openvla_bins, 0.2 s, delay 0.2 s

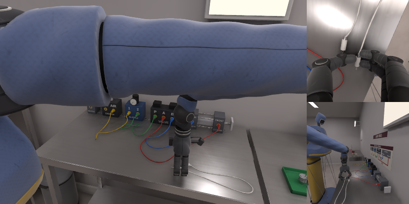R 110 281 858, 0 91 42, -9 42 -90, 7, tips 0 -15 158, 15 14 160, -15 15 160. Base. Camera 636, 1 -90 -43

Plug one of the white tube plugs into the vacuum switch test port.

128 128 128 128 128 128 0 128 128 128 128 128 128 128 128 128 128 128 128
